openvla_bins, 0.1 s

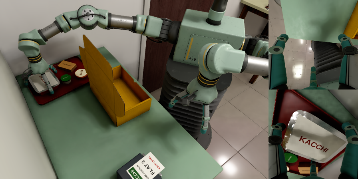R -464 -37 1027, -4 69 73, -63 -58 51, 142, tips 0 -87 143, 77 44 142, -77 44 142. L 215 76 713, -4 69 73, -95 -26 19, 142, tips 0 82 147, 71 -41 147, -71 -41 147. Base. Camera 768, 4 -69 -73

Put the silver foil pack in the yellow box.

128 128 128 128 128 128 255 128 129 128 127 127 128 129 127 128 128 128 128 128 128 128 255 128 128 128 128 128 128 128 128 128 128 128 128
